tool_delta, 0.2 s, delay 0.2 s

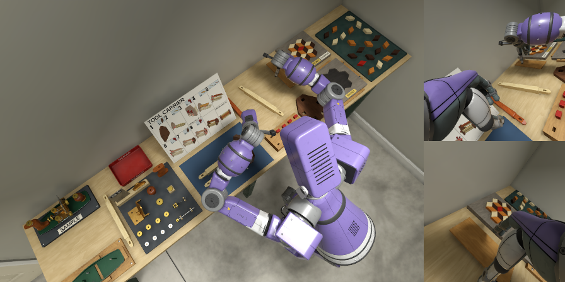R 292 1264 914, -4 100 0, 64 2 77, 91, tips 15 -7 125, 24 99 127, 6 101 125, -10 41 66. L 102 1126 525, 12 98 16, 16 14 -98, 30, tips 15 -24 124, 24 -69 125, 6 -70 125, -10 -40 67. Base. Camera 1349, -7 93 36, 100 8 0

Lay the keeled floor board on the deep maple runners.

R505541533497497529500t500500500i500502499m500500500r500500499 L500500500500500500500t500500500i500500500m500500500r500500500 B500500500
